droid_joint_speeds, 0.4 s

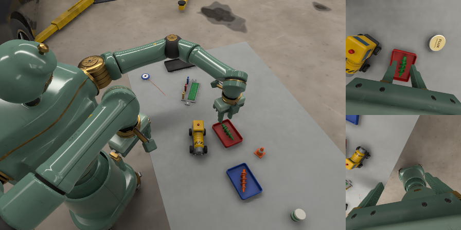R joints 134 4 -88 90 -98 115 -129, 418 49 252, 0 0 -100, -5 -100 0, 110. L joints 111 56 -98 77 -120 107 -51, 587 412 78, 1 -1 -100, 60 80 0, 36. Torso joints 211. Camera 670 -154 825, -30 51 -80, 88 48 -3

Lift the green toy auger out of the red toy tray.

[0.00, 0.00, 0.00, 0.00, 0.00, 0.00, 0.00, 0.00, -0.21, -0.02, 0.03, -0.06, 0.03, -0.23, 0.05, 0.67, 0.000]
